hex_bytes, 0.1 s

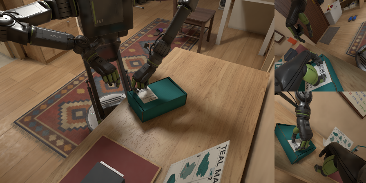R -122 592 719, 22 96 -16, 78 -27 -56, 16, tips 15 25 125, 15 69 126, 7 43 74, -10 40 66, -22 39 59. L 0 665 773, 0 100 -1, 86 0 51, 36, tips 14 -21 124, 23 -72 126, 6 -71 125, -10 -40 66, -22 -39 60. Base. Camera 752, -2 67 75, 100 3 0

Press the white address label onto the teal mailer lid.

800800800800800800D558008008008008008008008008008008008008008008008037F47B4800800800A058008008008008008007FE7EE803800800800800800800800800800
